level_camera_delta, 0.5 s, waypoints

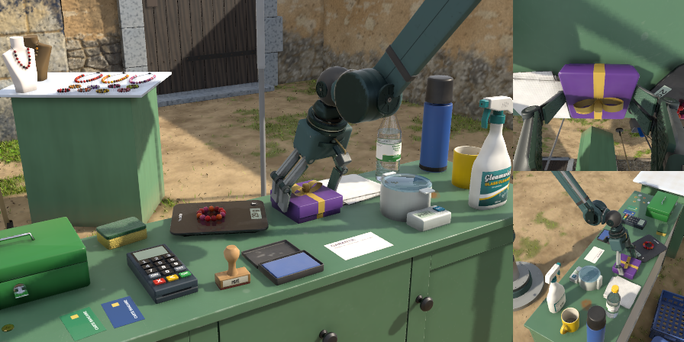R 108 540 1320, -18 93 32, -87 0 -49, 139. Camera 580, -1 34 94, 100 2 0

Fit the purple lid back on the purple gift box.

R500490500500500500519
